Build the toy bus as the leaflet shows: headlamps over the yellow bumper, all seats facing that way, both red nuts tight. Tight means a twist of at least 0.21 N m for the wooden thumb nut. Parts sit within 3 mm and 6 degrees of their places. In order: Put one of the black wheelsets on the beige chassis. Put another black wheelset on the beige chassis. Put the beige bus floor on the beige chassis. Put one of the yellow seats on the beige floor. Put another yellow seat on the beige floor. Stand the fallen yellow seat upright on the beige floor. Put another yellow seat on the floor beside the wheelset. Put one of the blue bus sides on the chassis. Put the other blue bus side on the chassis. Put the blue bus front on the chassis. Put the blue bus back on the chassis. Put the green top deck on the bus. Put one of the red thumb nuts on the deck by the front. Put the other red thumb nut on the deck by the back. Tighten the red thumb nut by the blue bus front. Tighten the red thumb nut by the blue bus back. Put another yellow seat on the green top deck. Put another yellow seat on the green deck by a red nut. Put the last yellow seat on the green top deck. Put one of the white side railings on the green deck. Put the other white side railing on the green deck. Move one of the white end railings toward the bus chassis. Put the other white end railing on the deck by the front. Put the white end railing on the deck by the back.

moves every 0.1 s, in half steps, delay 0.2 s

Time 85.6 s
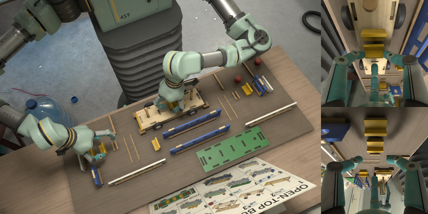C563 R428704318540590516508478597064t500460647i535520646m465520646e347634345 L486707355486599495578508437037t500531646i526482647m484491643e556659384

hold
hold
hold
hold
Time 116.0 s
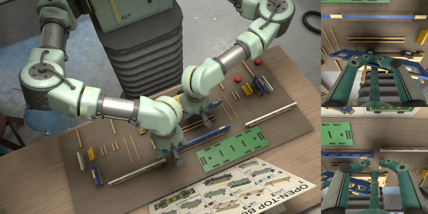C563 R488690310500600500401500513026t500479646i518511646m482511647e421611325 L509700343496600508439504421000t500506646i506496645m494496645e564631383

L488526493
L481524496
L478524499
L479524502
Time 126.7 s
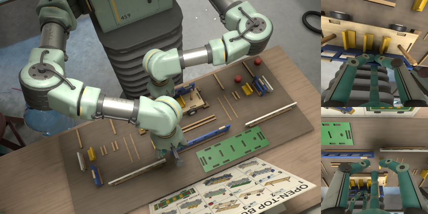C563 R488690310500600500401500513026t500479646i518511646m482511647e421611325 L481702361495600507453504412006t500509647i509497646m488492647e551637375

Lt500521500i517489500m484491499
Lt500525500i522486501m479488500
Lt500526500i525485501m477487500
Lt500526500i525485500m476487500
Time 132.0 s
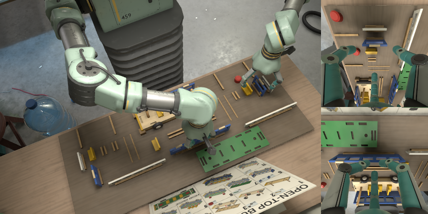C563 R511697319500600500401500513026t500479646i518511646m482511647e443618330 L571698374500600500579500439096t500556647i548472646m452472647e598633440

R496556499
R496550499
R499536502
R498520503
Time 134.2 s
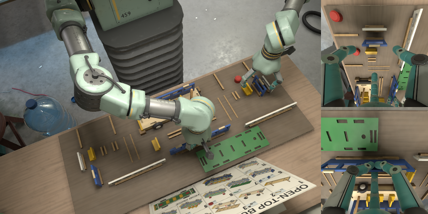C563 R510709319500600500401500513005t500492648i508504648m487508648e444626329 L571698374500600500579500439096t500556647i548472646m452472647e598632439

Rt500513492i484491488m519489488
Ri485492490m518489489
R496492502i485492490
R496482502
R496464502
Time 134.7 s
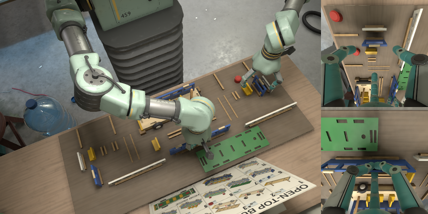C563 R510709319500600500401500513002t500493646i506503646m489507647e444626329 L571698374500600500579500439096t500556647i548472646m452472647e598632439

R496440502
R482428517502500501500
R460426543504500501500
R434440568508500503500
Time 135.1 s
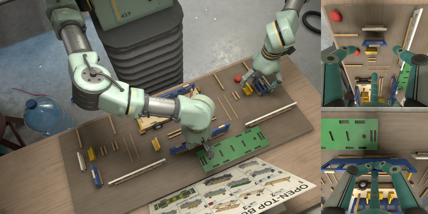C563 R510705319500600500401500513002t500493646i506503646m489507647e443623329 L571698374500600500579500439096t500556647i548472646m452472647e598632439

R418454586509500504500m517489490
R411468591509500504500
R411478591509500504500
R420488582509500504500
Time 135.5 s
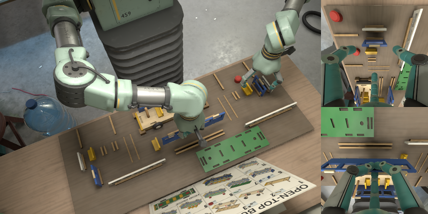C563 R503695327499600503401499513002t500493646i506503646m489507647e436615327 L571698374500600500579500439096t500556647i548472646m452472647e598632439

R431502571509500504500
R450512553
R469520531
R484518515
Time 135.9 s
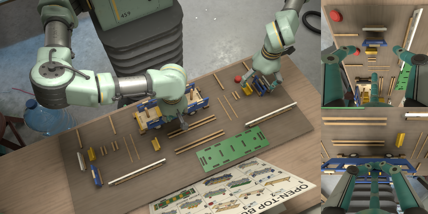C563 R490693340497600507401496513002t500493646i506503646m489507647e426612325 L571698374500600500579500439096t500556647i548472646m452472647e598632439

hold
hold
hold
hold
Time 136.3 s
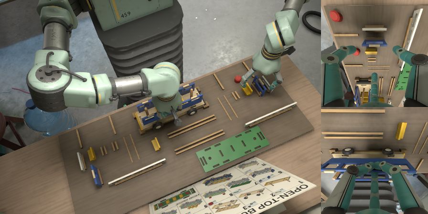C563 R487696344496600509401495513002t500493646i506503646m489507647e424614324 L571698374500600500579500439096t500556647i548472646m452472647e598632439

R495514506499502494500
R496528509499504492500
R494532508499504492500
R495522506
R496512502
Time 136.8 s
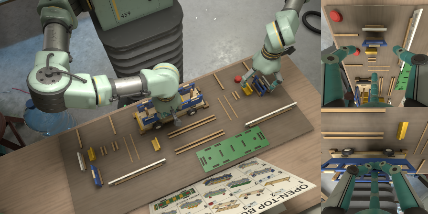C563 R487698345498600509401497513002t500493646i506503646m489507647e423615324 L571698374500600500579500439096t500556647i548472646m452472647e598632439

R498508503498500499500
R499510502
R498510503
R496508502
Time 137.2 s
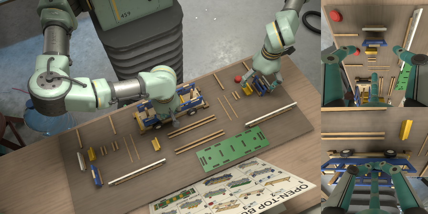C563 R487701345500600508401499515002t500493646i506503646m489507647e422618324 L571698374500600500579500439096t500556647i548472646m452472647e598632439

hold
hold
Rt500509495i489494493m512492493 L497512500
Rt500503498i496498498m504497498 L497530500
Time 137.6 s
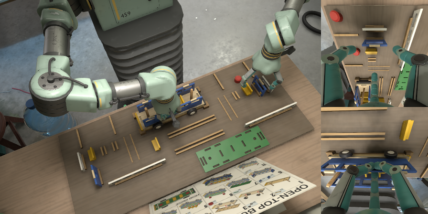C563 R487702345500600508401499514002t500493646i506502646m489507647e423619323 L571698374500600500579500439096t500556647i548472646m452472647e598632439

Rt500499500i501500500m499500500 L496548499
Rt500498500i502501500m498501500 L496554502
Rt500497500i503502500m498502500 L497548500
Rt500496500i503502500m497502500 L496536502
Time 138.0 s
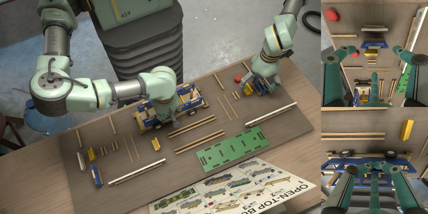C563 R486703345500600508401499514006t500491646i508503646m487508647e422619323 L571704374500600500579500439096t500556647i548472646m452472647e597635439

Rt500488500i510507500m491505499
Rm494503499 L496508502
Ri508505501m497501500
Ri504503501
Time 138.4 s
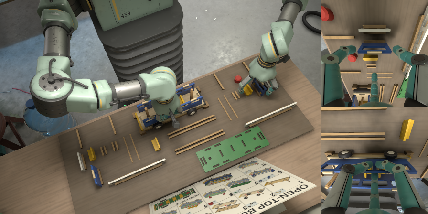C563 R486703345500600508401499515019t500483646i513507646m483511647e422619323 L571709374500600500579500439096t500556647i548472646m452472647e597637439

hold
hold
R499480502t500491500i507505500m493504499 Lt500495500i492504500m506504500
R496460499500502500500t500483500i515509500m485508499 Li491505500m509505500
R480440487498512499500t500476500i521512500m479512500 Lt500495500i495503500
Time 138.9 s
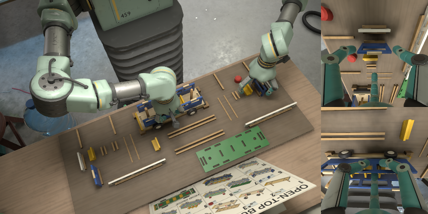C563 R486703345500600508401499514027t500478646i519511646m481511647e422619323 L571709374500600500579500439096t500556647i548472646m452472647e597638439

R462432471498526499500t500474500i524513500m476514500 Lt500496500i496503500m504502500
R443442457498540499500i518510500 Lt500500499i499501500
R433460447499548502500 Lt500496500i493504500m505503499
R428480443499552502500 Lt500492499i488507498m511506498
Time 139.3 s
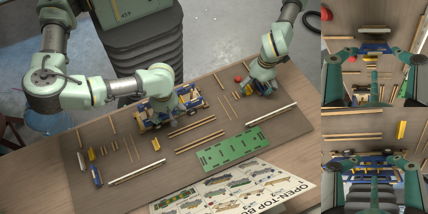C563 R485696344501600507402500519073t500454647i538522647m462522647e419614323 L571709374500600500579500439081t500551647i542476646m460477647e597638439

R428492443499552502500i501501500 Lt500488499i485509497m514508497
R428500443497552500500 Li487510497
R426502442497554500500 Lt500488498i486511497m507504498
R426502442496554502500 Lt500491499i490510498m500500501
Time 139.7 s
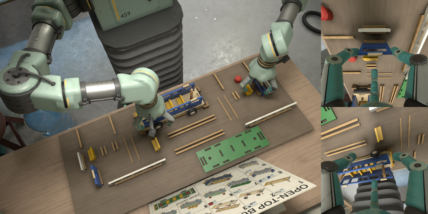C563 R475691335502600506410500544095t500445646i548528647m452528646e406612323 L571709374500600500579500439071t500549646i538475646m469482645e597638439

R425502440498554503500 L496494502t500493500i493509499m496498502
R426502442498554503500 L496486502t500495500i495508499m493496502
R426502442499554502500 L496472502t500496500i496507500m494496501
R426504442499554502500 L496446502t500496500i497506500m495497501
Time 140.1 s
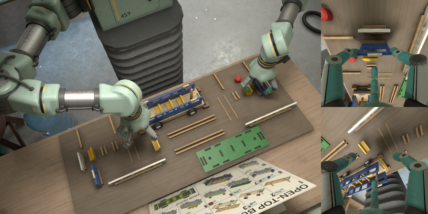C563 R464692326503600504427500568095t500444646i548528647m452528646e394613324 L571709374500600500579500438068t500549646i538475646m473484645e597638439

R426504442499554502500 L488422499t500497500
R426504442498552503500 L462410491m497499500
R426502442498552503500 L427408480t500495499i495507499m500500499
R427502440498552503500 L393422472t500493499i493508498m503502499
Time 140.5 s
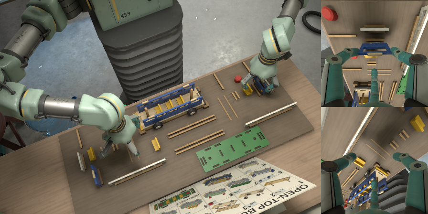C563 R452693316503600502450499586095t500444646i548528647m452528646e383615326 L570703374500600500579500439074t500549647i540475647m466480646e597635439

R427504440499554502500 L373436466t500491499i490510498m506503499
R427506440499554502500 L361450465499500502500
R429508441500554503500e472506511 L355458463t500492500i492509499m502501500
R434510448499550504500 L355462463t500494499i495508499m498499500
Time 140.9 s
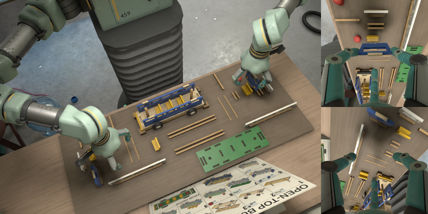C563 R440694305502600501480500598095t500444646i548528647m452528646e373617329 L555689370500600500579500439071t500549646i539476647m469482645e594630425

R442514454499544504500 L355464463500500503500t500495500i497507500m496498501
R455516466499534502500 L357464464t500496500i497506500m495497501
R468518476499522502500 L357464464i498505500
R481514488500512500500 L357464464t500496500i497505499
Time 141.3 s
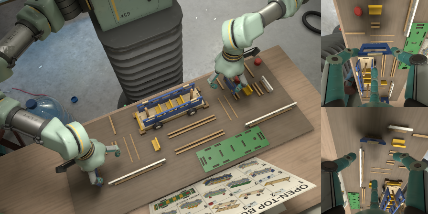C563 R431695298501600501504499600095t500444646i548528647m452528646e370617330 L535684364500600499579500439071t500549647i539475647m469482646e588629411

L355464463499500502500t500494499i493508498m502501499
L357464464t500492499i491509498m504503499
L357464464498500503500t500491499i491510498m505503499
L357464464t500492499
